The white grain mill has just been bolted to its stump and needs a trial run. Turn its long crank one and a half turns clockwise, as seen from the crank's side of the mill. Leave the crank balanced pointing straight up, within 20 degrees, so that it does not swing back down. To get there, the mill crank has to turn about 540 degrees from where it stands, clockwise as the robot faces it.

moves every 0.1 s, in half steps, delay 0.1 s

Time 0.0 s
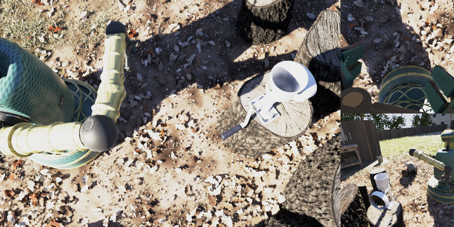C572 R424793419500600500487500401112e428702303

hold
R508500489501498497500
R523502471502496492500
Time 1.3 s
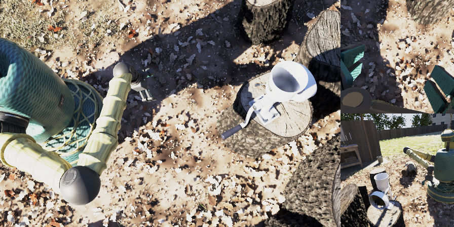C572 R456797377538592513512509401112e415702258

R566504416504486477500e463530408
R565506414503488476500e461532412
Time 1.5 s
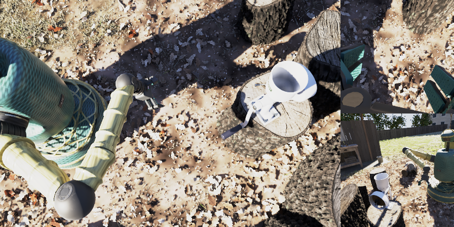C572 R461797370543589516516510402112e413704253

R566504416504488475500e457534414
R565506414504486475500e453538414
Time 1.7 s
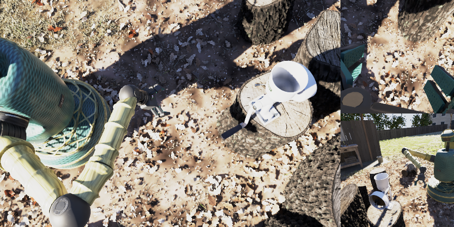C572 R468798361550584519522509403112e409708243

R565506414504486475500e451540420
R563506415505488477500e451546424
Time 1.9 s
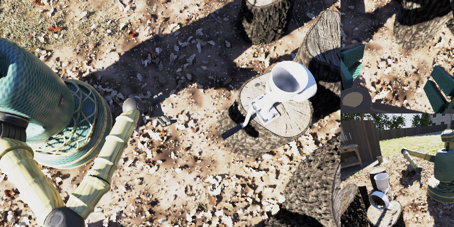C572 R477799349558578525530508405112e401714230

R566506416505488477500e452546428
R566506416504488475500e452548433
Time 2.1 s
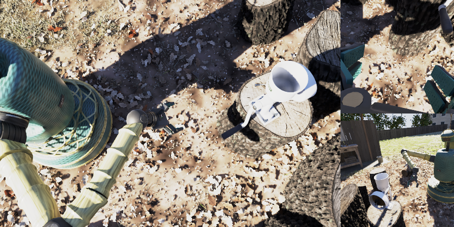C572 R483799342562574528533508406112e398716226

R563506415504486475500e452550437
R563504415505486477500e453548444
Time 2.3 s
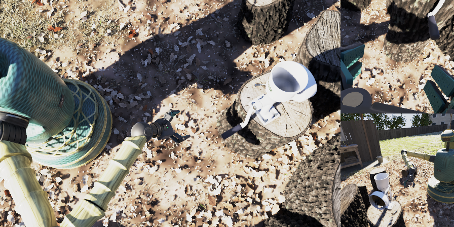C572 R490800333567567532539506408112e393721219

R560506419505488477500
R555504426504490477500
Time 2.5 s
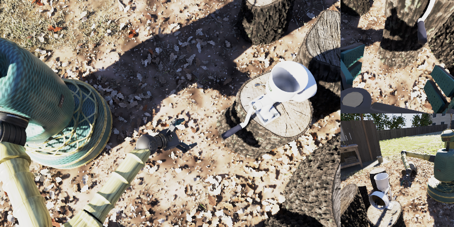C572 R497800324570561537544504410112e388726213

R547502440504492482500
R537500455504492486500
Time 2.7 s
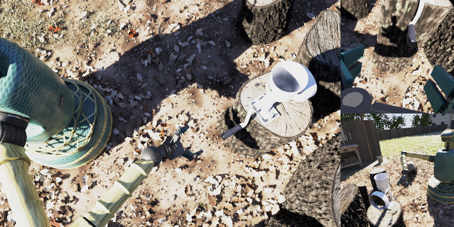C572 R503801315574553541548501412112e383731208

R522502470502496492500
hold
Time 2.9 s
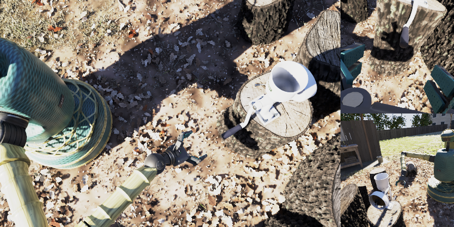C572 R506801311574551543550501413112e382732207

R502500499499500498500
hold
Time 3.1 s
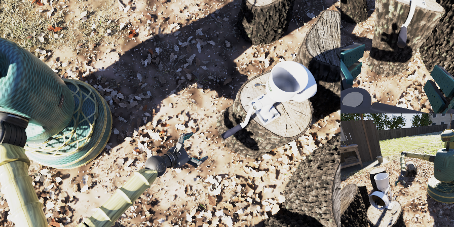C572 R506801311575550543550500414112e382733206

hold
R514500508e510506506
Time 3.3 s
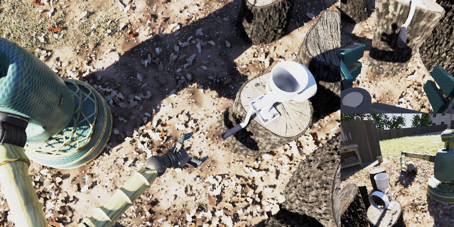C572 R506801311575550543550500414112e382733206

R536504516e529504520
R560510526e550502537
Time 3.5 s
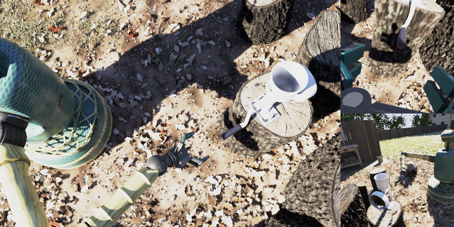C572 R510802312575550544550500414112e385734208

R576512534500500500460e564504549
R580522538500500500460
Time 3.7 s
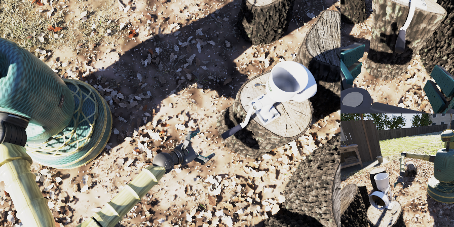C572 R516802315575550544551500414112e388734211

R579528539500500500460
R576530538499500498475
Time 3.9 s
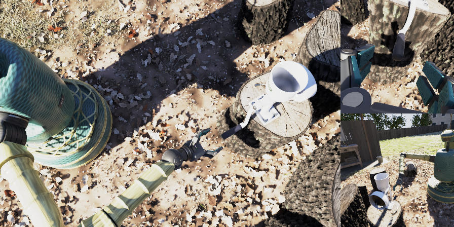C572 R527806320574550544551500414071e399734220

R572534540
R565536535
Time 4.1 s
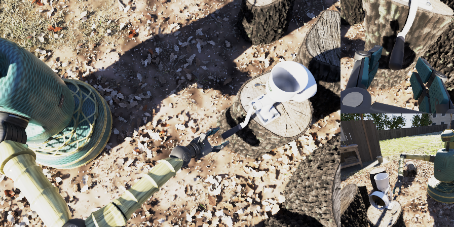C572 R533809323574550544551500414065e403735224

R551532531e543532545
R539526524e529528532
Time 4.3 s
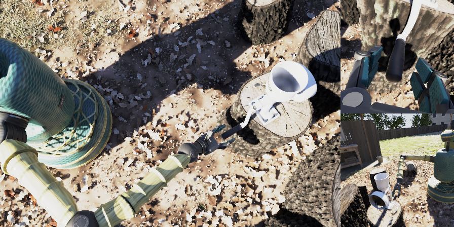C572 R541814327574550544551500414065e411739232

R528518517e522524524
R516510509e512514514
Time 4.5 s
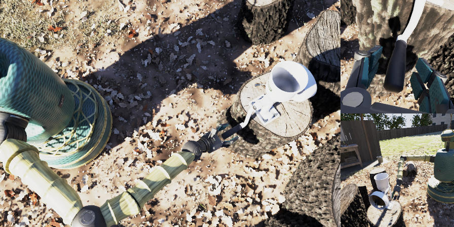C572 R543816329574550544551500414065e413740234

hold
hold
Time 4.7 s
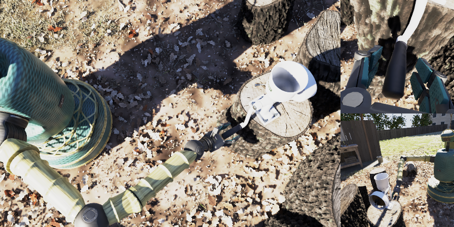C572 R545816330575550544551500414065e414741236

R499498498500500500460
R500500500500500500460
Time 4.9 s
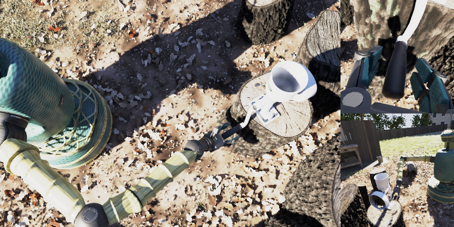C572 R545816330575550544551500414065e414742236

R500498500500500500460
R500500500500500500460
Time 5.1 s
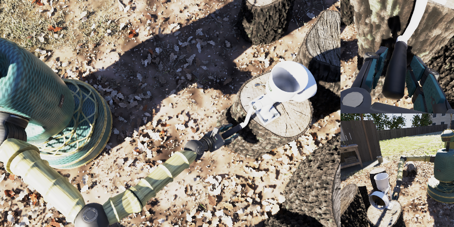C572 R545816330575550544551500414033e414741236

R498498501500500500472
hold
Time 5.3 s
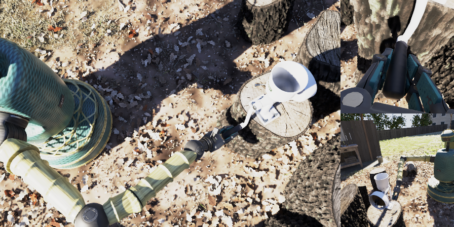C572 R545816330575550544551500414028e414741236

R500498500
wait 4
Re503490505
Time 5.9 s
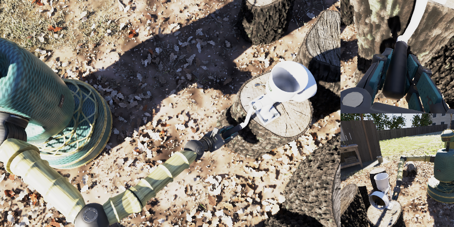C572 R545816330575550544551500414028e414741236

Re505472513
Re506458519
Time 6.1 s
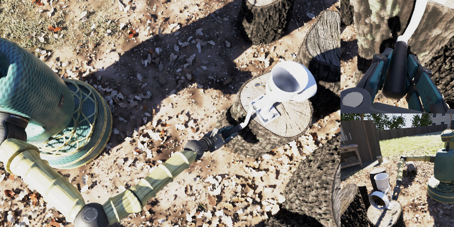C572 R545816330575550544551500414028e414741236

Re507458521
Re507462521
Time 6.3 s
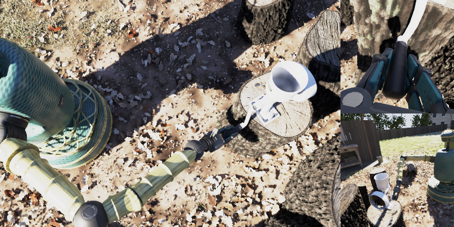C572 R545816330575550544551500414028e415737238

Re507466521
Re505462522
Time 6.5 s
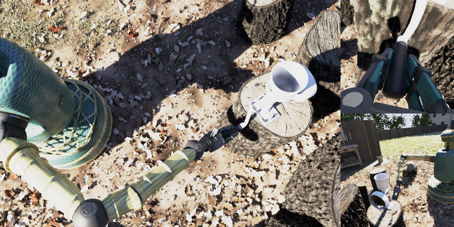C572 R545817330575550544551500414028e416733240

R500496500e506462524
Re504466520
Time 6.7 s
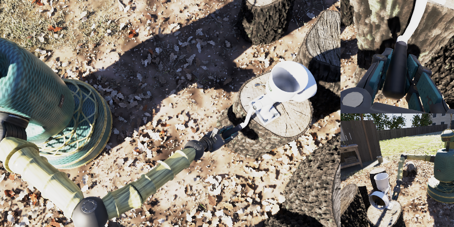C572 R545817330575550544551500414028e416730242

Re504468520
Re505468522
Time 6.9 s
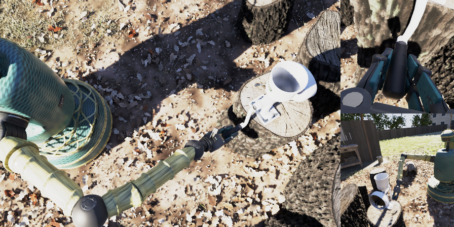C572 R545817330575550544551500414028e416729243

Re505470522
R501496502500500500500e505472522
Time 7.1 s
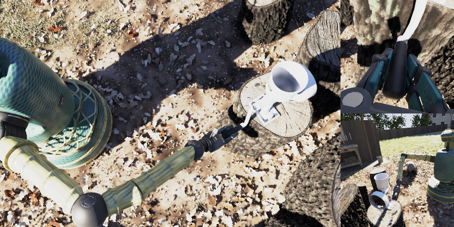C572 R545817330575550544551500414028e417725245

Re505474522
Re504476520
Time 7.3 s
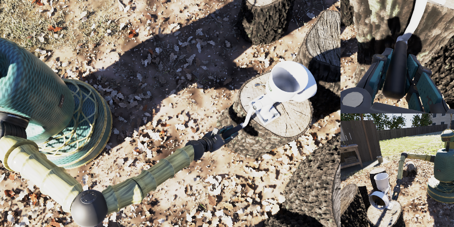C572 R545817330575550544551500414028e418723248

Re504476520
Re504474523
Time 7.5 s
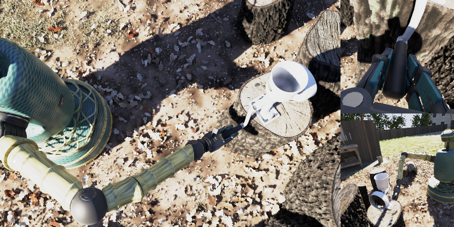C572 R545817330575550544551500414028e418722248

Re504474523
R501494502e505474525
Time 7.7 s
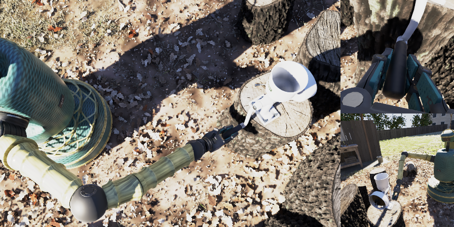C572 R545817330575549544551500414028e418720251

R493494513e506468531
R481494536e507462542
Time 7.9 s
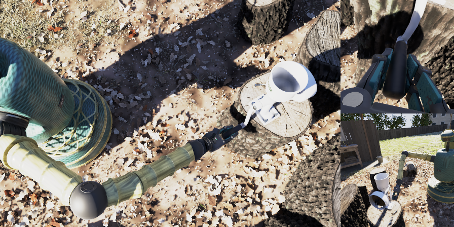C572 R545817330575549544551500414028e419717253

R466488562e507448558
R454480582
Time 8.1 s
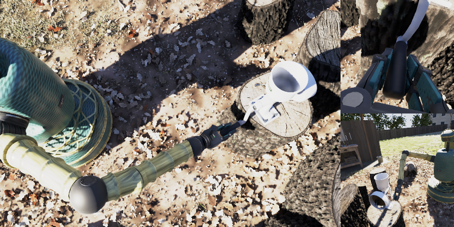C572 R541816337575549544550500414028e420711260

R446464596
R441448605
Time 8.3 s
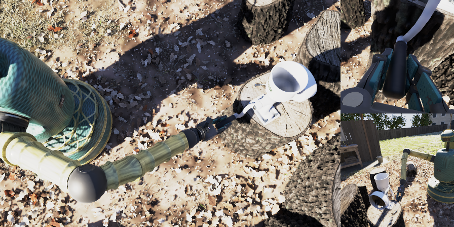C572 R536815344575549544550500413028e420707265

R442430607
R444416602
